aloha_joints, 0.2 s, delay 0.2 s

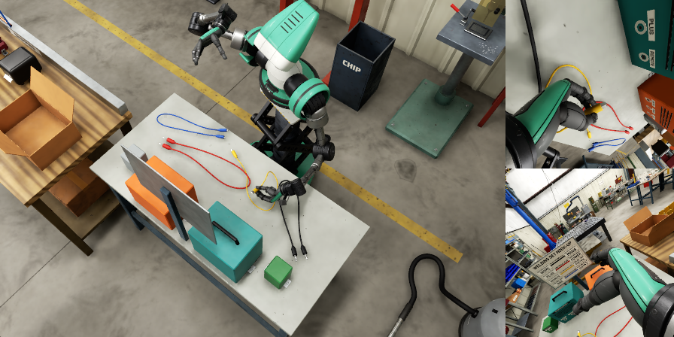R joints 111 47 -41 121 -105 88 -57, 380 -51 616, 39 85 -36, 91 -41 4, 96, tips 15 -12 123, 21 106 124, 4 106 125, -13 107 122, -28 104 102. L joints -2 23 35 112 70 -98 100, 418 341 98, 44 -89 -14, -17 -24 96, 12, tips 15 -34 124, 23 -61 125, 6 -61 125, -10 -43 56, -22 -42 51. Torso joints 289. Base. Camera 949 1083 1936, -27 -40 -87, -82 57 -1
[-0.040, 0.396, 0.613, 1.959, 1.225, -1.710, 1.740, 0.13, 0.015, -0.034, 0.124, 0.023, -0.061, 0.125, 0.006, -0.061, 0.125, -0.010, -0.043, 0.056, -0.022, -0.042, 0.051, 1.945, 0.821, -0.716, 2.119, -1.827, 1.528, -0.989, 1.00, 0.015, -0.012, 0.123, 0.021, 0.106, 0.124, 0.004, 0.106, 0.125, -0.013, 0.107, 0.122, -0.028, 0.104, 0.102, 0.289, 0.000, 0.000, 0.000]

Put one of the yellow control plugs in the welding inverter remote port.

[-0.045, 0.393, 0.614, 1.972, 1.223, -1.710, 1.745, 0.00, 0.017, -0.052, 0.118, 0.022, -0.051, 0.122, 0.006, -0.051, 0.121, -0.011, -0.043, 0.056, -0.022, -0.042, 0.051, 1.942, 0.832, -0.707, 2.124, -1.819, 1.526, -0.991, 1.00, 0.015, -0.012, 0.123, 0.021, 0.106, 0.124, 0.004, 0.106, 0.125, -0.013, 0.107, 0.122, -0.028, 0.104, 0.102, 0.289, 0.011, 0.031, -0.059]
